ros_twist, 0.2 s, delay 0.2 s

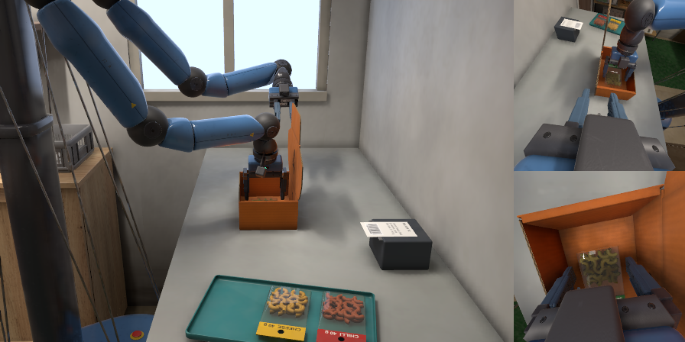R 527 55 46, 0 22 -98, 100 2 0, 94. L 598 250 226, 3 -80 -59, -100 -2 -2, 36. Base. Camera 493 -1216 568, 1 94 -33, 100 -1 0

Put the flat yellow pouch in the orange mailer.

right_twist: {linear: {x: -0.056, y: -0.197, z: 0.139}, angular: {x: 0.04, y: 0.00, z: -0.08}}
right_gripper: {position: 0.094}
left_twist: {linear: {x: 0.000, y: 0.000, z: 0.000}, angular: {x: 0.00, y: 0.00, z: 0.00}}
left_gripper: {position: 0.036}
cmd_vel: {linear: {x: 0.000, y: 0.000}, angular: {z: 0.00}}
